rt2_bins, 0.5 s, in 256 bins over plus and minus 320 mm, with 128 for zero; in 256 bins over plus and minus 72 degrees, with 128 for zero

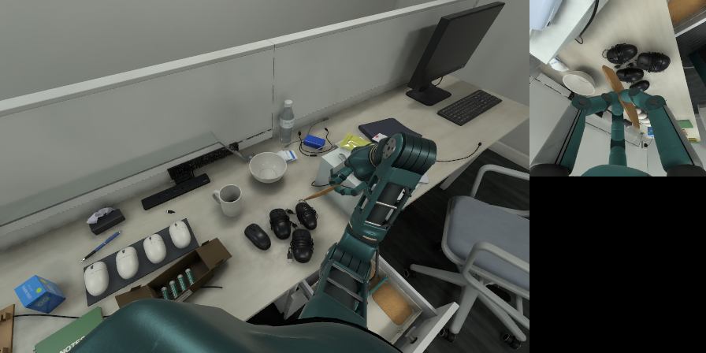R 518 160 983, -11 42 -90, -99 -16 5, 1, tips 0 -7 152, 11 6 153, -6 3 152. Base. Head 41 49. Camera 89 51 1471, 49 43 -76, 66 -75 0

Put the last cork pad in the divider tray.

0 121 72 120 127 118 89 255 128 128 128 128 128 128 128 128 128 128 128 128 128 128
